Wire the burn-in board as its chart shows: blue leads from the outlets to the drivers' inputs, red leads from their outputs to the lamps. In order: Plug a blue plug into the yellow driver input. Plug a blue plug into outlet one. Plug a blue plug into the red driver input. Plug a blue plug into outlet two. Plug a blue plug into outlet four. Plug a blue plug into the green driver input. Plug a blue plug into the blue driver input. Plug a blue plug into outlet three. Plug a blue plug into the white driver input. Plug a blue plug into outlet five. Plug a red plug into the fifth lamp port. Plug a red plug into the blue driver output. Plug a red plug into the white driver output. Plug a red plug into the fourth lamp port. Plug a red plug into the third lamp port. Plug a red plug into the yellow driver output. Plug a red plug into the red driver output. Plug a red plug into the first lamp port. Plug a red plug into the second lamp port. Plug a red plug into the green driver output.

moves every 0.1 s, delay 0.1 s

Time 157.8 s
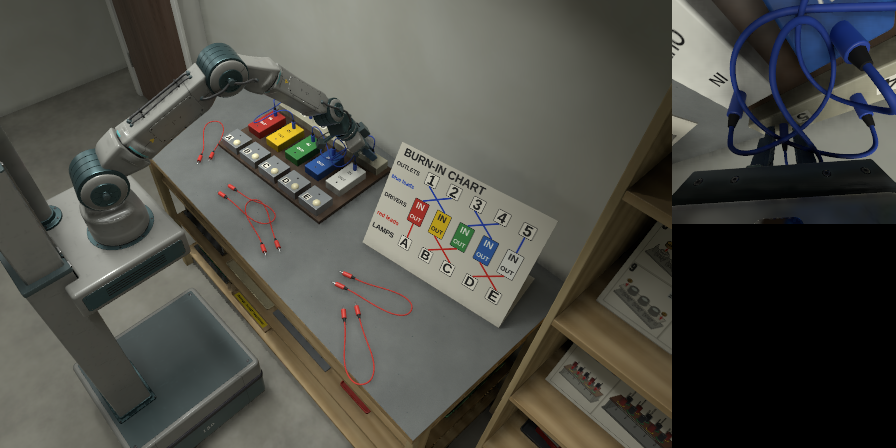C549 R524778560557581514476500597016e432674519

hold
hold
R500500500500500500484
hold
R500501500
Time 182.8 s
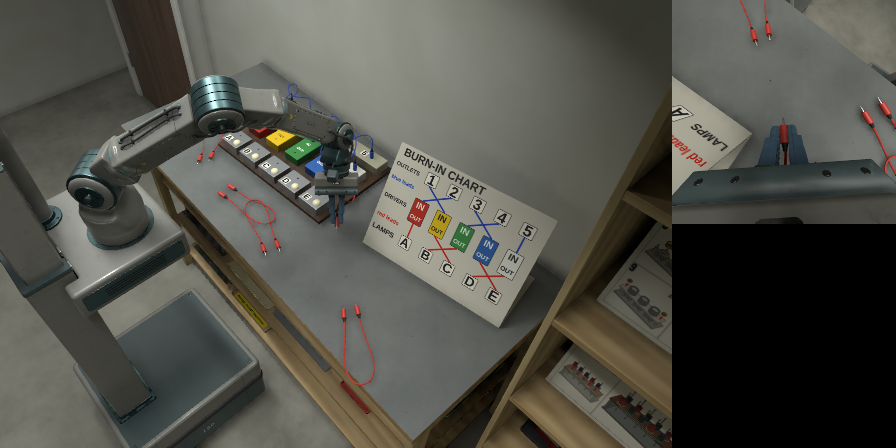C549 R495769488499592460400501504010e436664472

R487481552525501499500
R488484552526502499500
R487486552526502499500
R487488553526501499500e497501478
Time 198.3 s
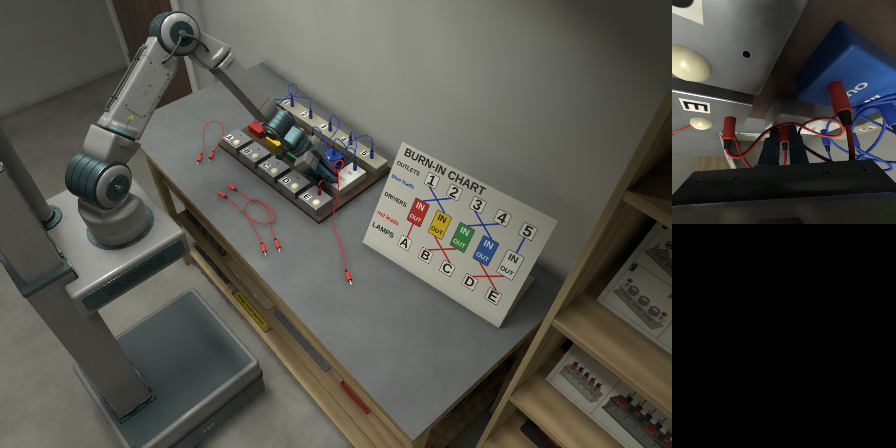C549 R496777534567572481527500596014e402666543

hold
hold
R499499500
R493492502500499501500
R487482503501497502506
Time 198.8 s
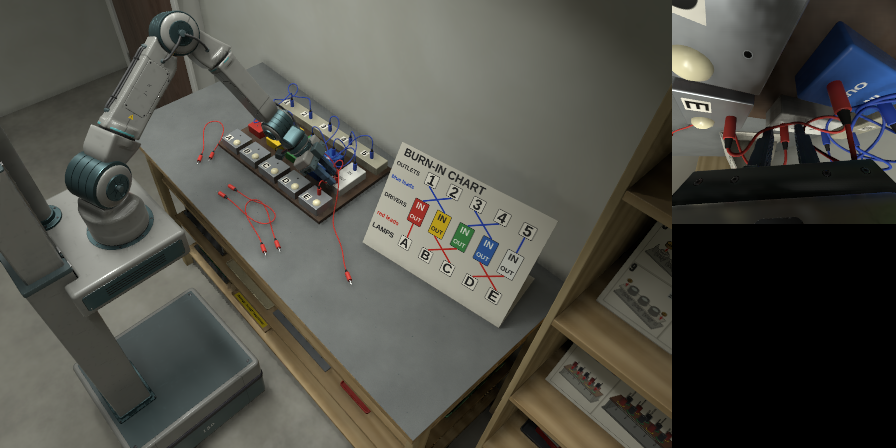C549 R495777534567572481527500596028e402665543

R483472503501493505500
R483466501502489509500e494456456
R486465499502487511500e507452434
R490468494501486511500e514459424
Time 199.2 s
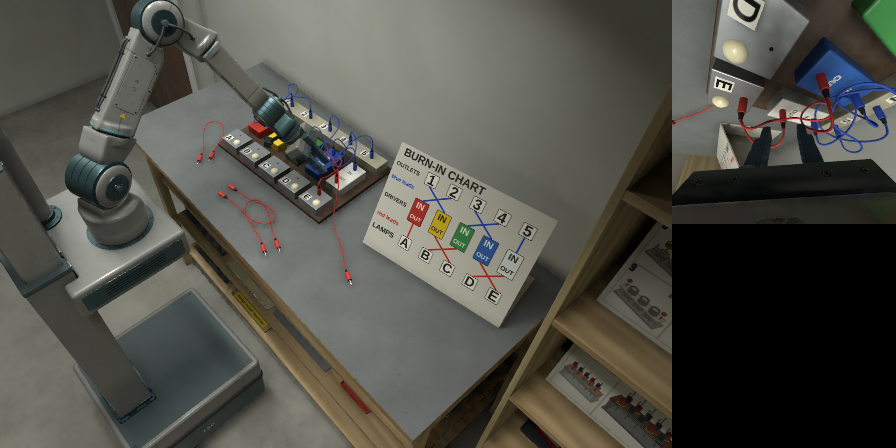C549 R488764535562578490516500599034e397653534

R492470493501486511500e513469427
R494471492500486511500e509478433
R495472488499485511500e506484440
R496473485499485512500e503489447
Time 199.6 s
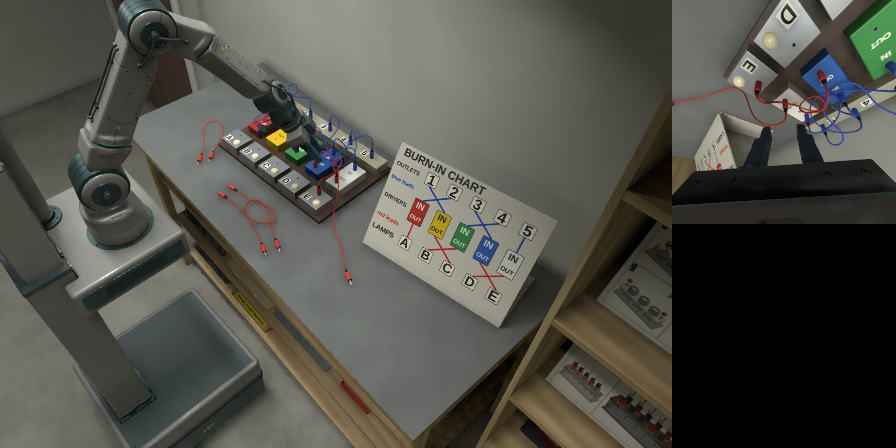C549 R485752532549587502495501600034e402639504

R498473480499484513500e502492454
R500474475497483514500e502496460
R502476469496481515500e505500464
R504480463495480516500e510505468
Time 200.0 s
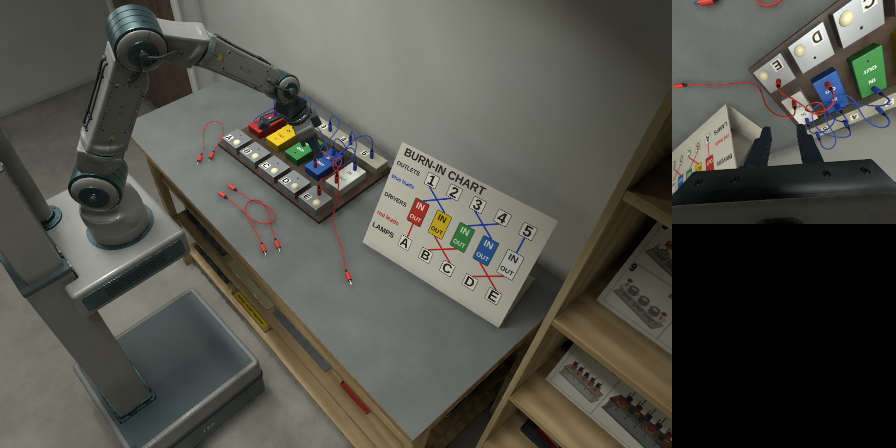C549 R484741523531595508471501596034e403635485

R507484459494479516500e516509474
R509490457492479516500
R511496456491479515500
R512502456490479514500
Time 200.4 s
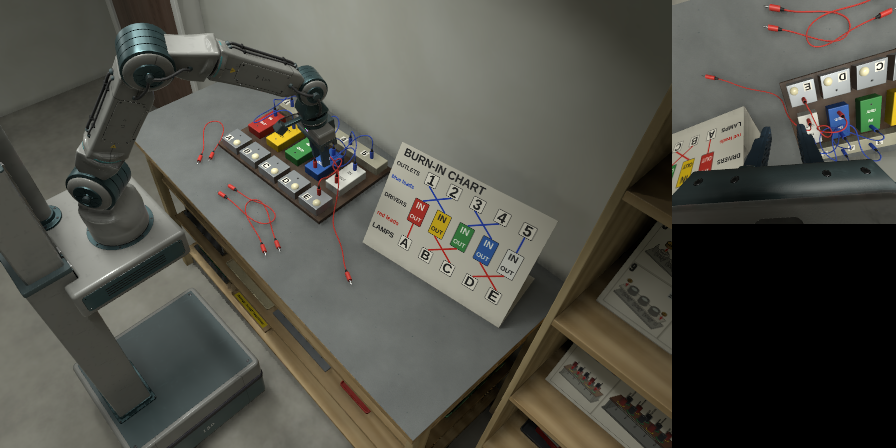C549 R487735506506600504443500582034e408638474

R512506456489479512500
R512511457487480511500
R513515459486480510500
R513519462486479509500
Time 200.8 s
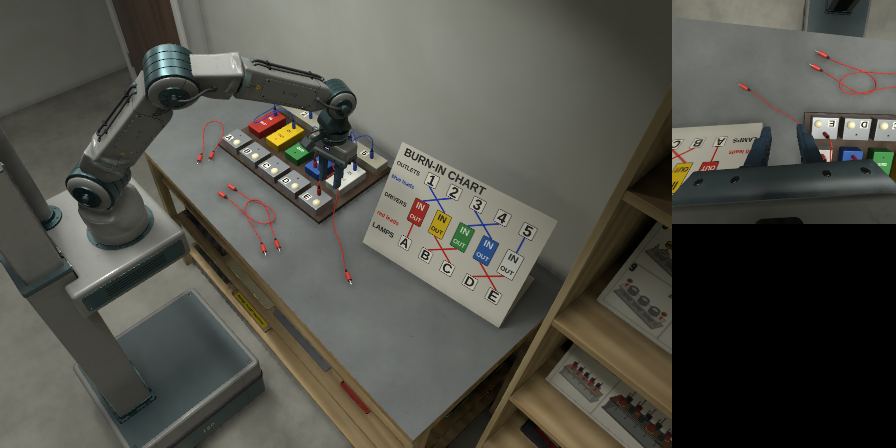C549 R492738487490599487421500561034e419646469

R512523464485479508500
R511526466484479507500
R511530469484479505500e519520504
R511534473484479504500
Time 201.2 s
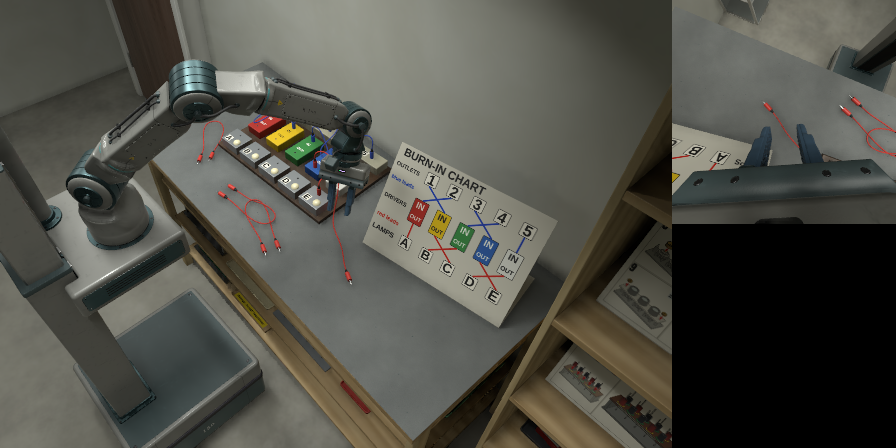C549 R497748472486591462406500534034e429655471

R509537477484479503500
R507540482483479501500
R506542487483479500500
R505543490484479499500
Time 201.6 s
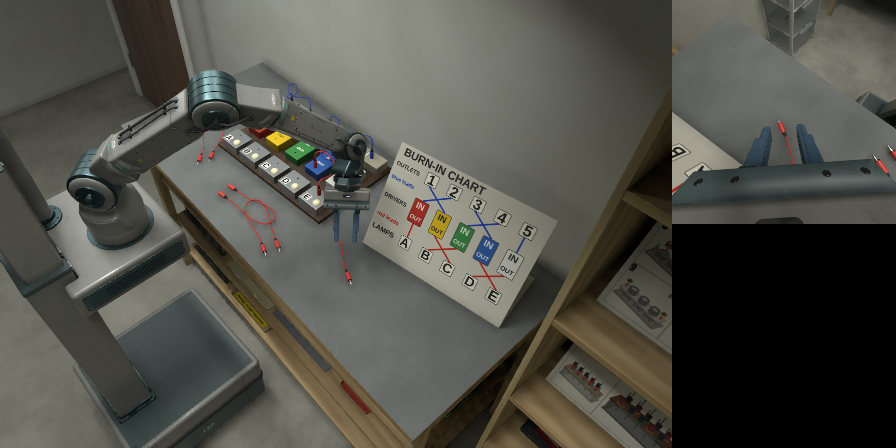C549 R501764462498579439400500504034e436663474

R503540493485481498500e513520518
R501532496488485498500
R501522499493490498500
R500510500497495498500
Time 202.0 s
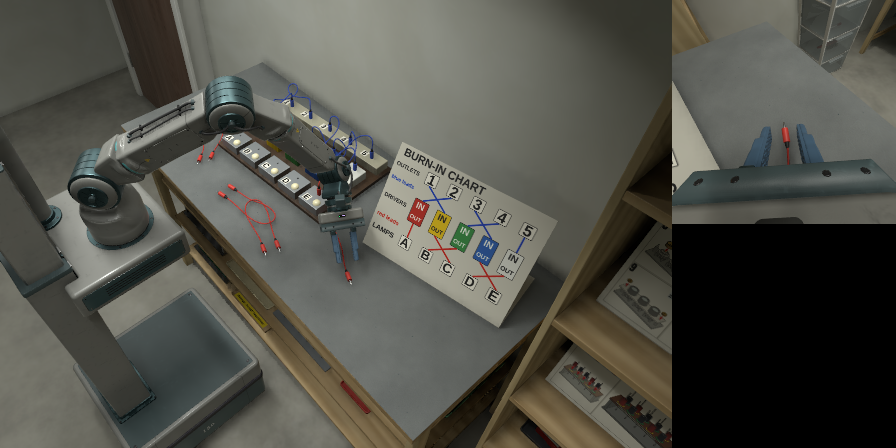C549 R502779459515565426402499479034e441671482

hold
R500500500
hold
R500503498499499500490
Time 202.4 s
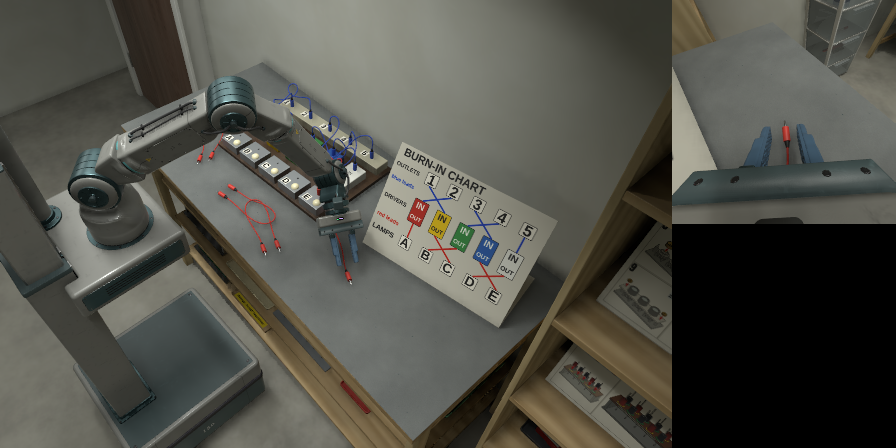C549 R502780459518564425403500476034e442673484

R500510494496498499500
R500517492495497499500
R501520493496498499500
R500517496498499499500
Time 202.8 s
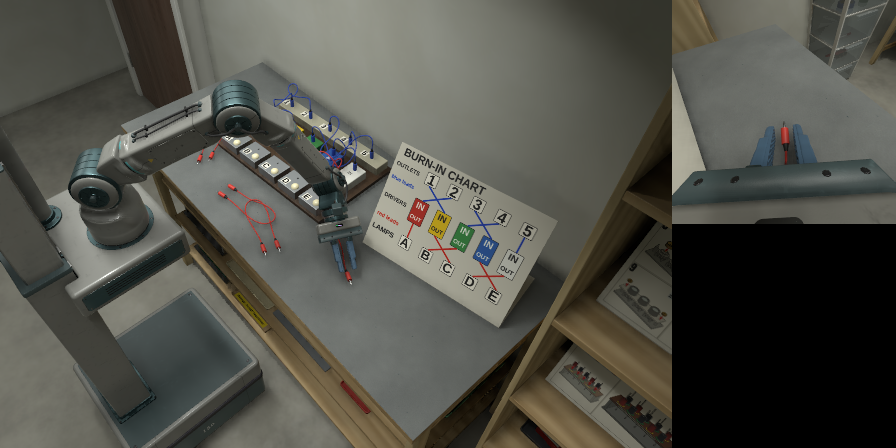C549 R503785456521560423404500473024e443676485

R500513498
R500508500
hold
hold
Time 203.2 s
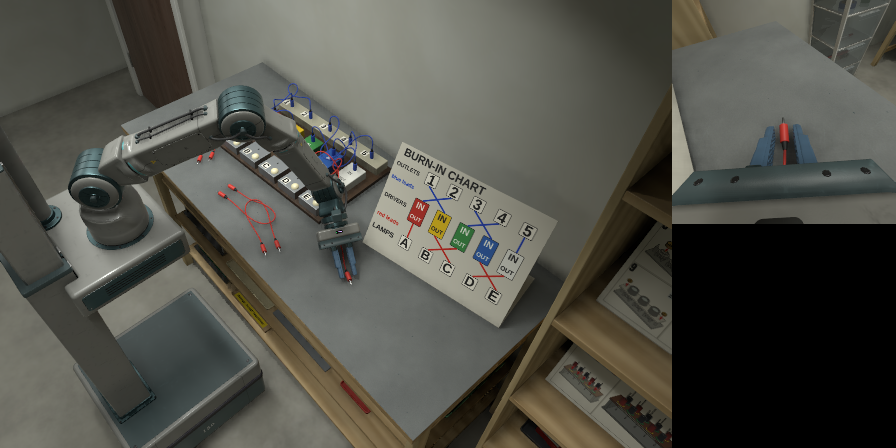C549 R503789456522559422404500473023e445681487

R500501500
R499500500
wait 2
R500499500
R500499500500500500476
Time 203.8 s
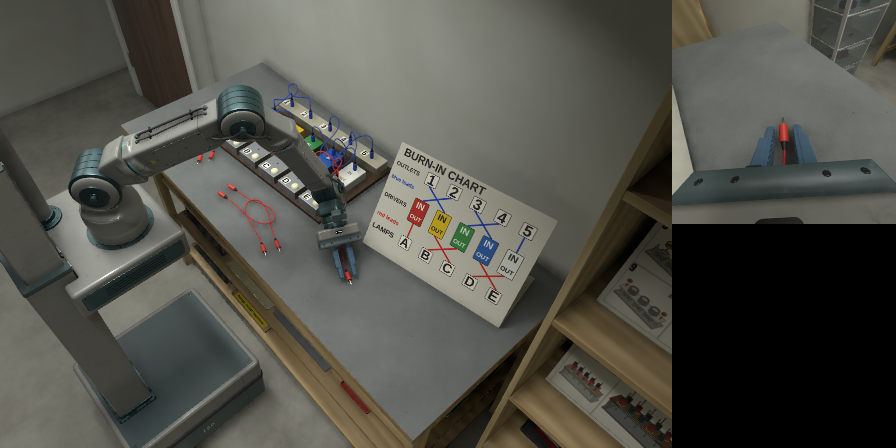C549 R503789456522559422404500473023e445680487

hold
hold
hold
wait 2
R499489502
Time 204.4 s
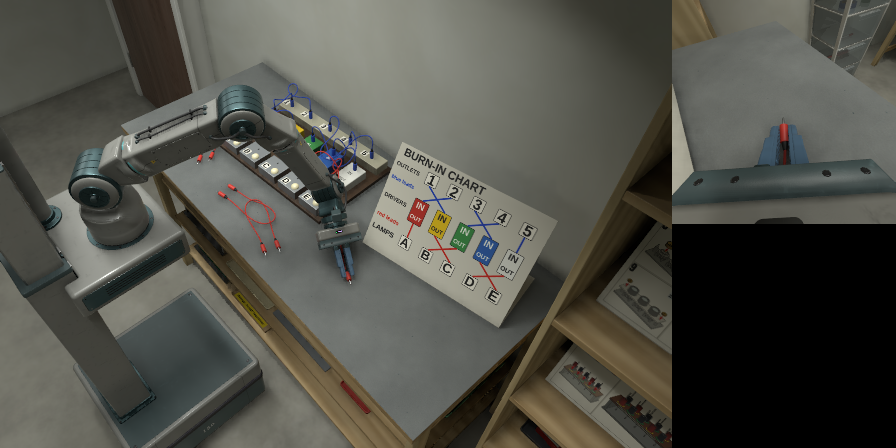C549 R503789456522559422404500473011e445680487

R498476506
R494463514503500501500e485470496
R490457522506502502500e479463494
R487457530512504503500e475461490
